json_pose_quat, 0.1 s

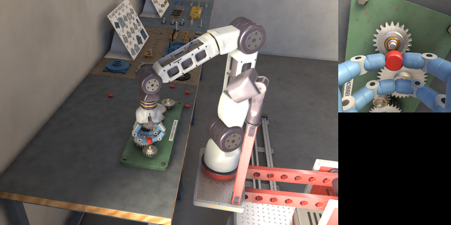R 612 178 71, 0 0 -100, 95 31 0, 16, tips 18 -17 131, 18 16 131, -18 6 130, -18 -6 130. Base. Camera 403 1109 826, 12 -82 -55, -99 -17 3
{"arm": {"position": [0.612, 0.178, 0.071], "rotation": [0.000, -0.586, -0.810, 0.001], "gripper": 0.016, "thumb": [0.018, -0.017, 0.131], "index": [0.018, 0.016, 0.131], "middle": [-0.018, 0.006, 0.130], "ring": [-0.018, -0.006, 0.130]}, "base": [0.000, 0.000, 0.000]}

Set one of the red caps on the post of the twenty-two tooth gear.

{"arm": {"position": [0.612, 0.177, 0.071], "rotation": [0.001, -0.586, -0.810, -0.001], "gripper": 0.002, "thumb": [0.018, -0.011, 0.128], "index": [0.019, 0.008, 0.127], "middle": [-0.018, 0.000, 0.127], "ring": [-0.018, 0.000, 0.127]}}
